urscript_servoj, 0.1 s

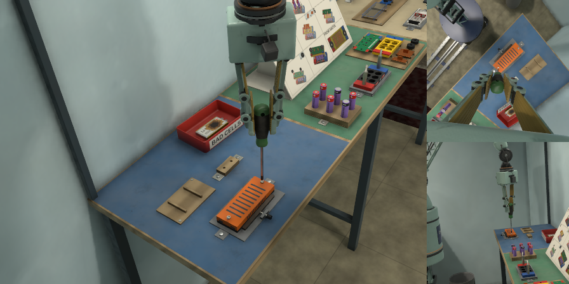R joints 2 31 129 0 21 -130, 607 -24 203, 0 0 -100, 79 61 0, 31. Torso joints 220. Base. Camera 186 601 771, 52 -58 -63, -78 -61 -8
servoj([0.0426, 0.5337, 2.2473, 0.0044, 0.3593, -2.2733])
rq_move(210)
set_torso([0.220])
set_base([0.000, 0.000, 0.0000])

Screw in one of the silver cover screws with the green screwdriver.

servoj([0.0423, 0.5448, 2.2526, 0.0046, 0.3422, -2.2384])
rq_move(255)
set_base([0.000, 0.000, 0.0001])
